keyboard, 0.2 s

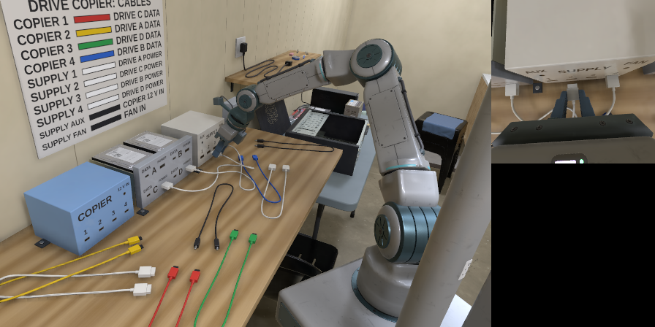R -58 507 1031, -41 89 20, 44 0 90, 22. Base. Camera 548, 3 47 88, 100 -6 0

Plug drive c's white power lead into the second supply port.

> a6 f1 w3 x22
